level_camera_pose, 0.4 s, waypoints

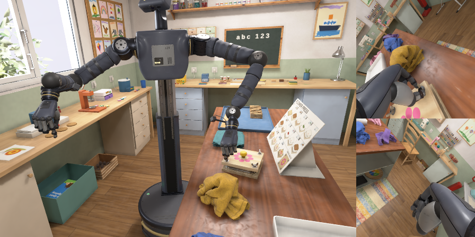R -502 334 805, -1 100 0, 6 0 -100, 0, tips 21 44 80, 17 48 125, 6 43 74, -10 40 66, -22 39 60. L 215 556 958, 11 99 -6, 48 0 88, 2, tips 24 -34 125, 16 -59 125, 7 -45 65, -10 -42 58, -21 -41 53. Base. Camera 629, -2 34 94, 100 5 0
R375584451499600500506500400000t500500500i500500500m500500500r500500500l500500500 L554639490511599494548500588002t500500500i500500500m500500500r500500500l500500500 B500500500

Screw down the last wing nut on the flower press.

R374584451r500499501 L554639489511599492561500579000t492492497i501505498l500500501
